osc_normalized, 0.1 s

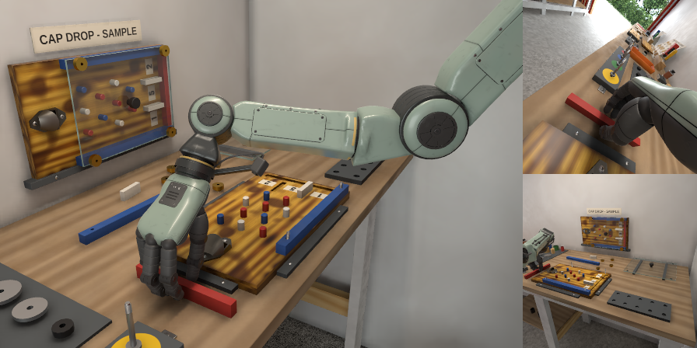R 213 616 29, 0 0 -100, -65 76 0, 27, tips 20 33 149, 31 80 149, 8 79 150, -14 49 79. Base. Camera -375 684 455, 87 -30 -39, -32 -95 0

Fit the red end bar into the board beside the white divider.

[0.001, 0.000, -0.004, 0.000, 0.000, 0.000, 0.66, 0.000, 0.009, 0.000, 0.000, -0.010, 0.000, 0.000, -0.009, 0.000, 0.000, 0.000, 0.000, 0.000, 0.000, 0.000]
